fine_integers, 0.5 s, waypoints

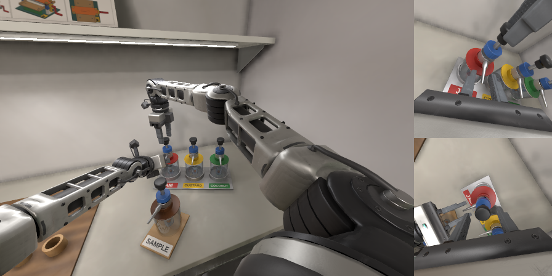R 597 -340 1084, 0 0 -100, 49 -87 0, 59. L 555 -290 998, 42 -73 -53, -70 -64 33, 30. Base. Head -48 29. Camera 101 -67 1372, 59 -65 -48, -74 -67 0
59707,-34000,108378,-30368,-7930,28,5898,55487,-29019,99835,21800,-7353,9478,3031,0,0,0,-8335,4998

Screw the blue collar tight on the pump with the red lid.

59705,-34056,102996,-30358,-7948,16,5898,55555,-29067,99792,21802,-7347,9500,3031,1,2,-2,-8333,4998
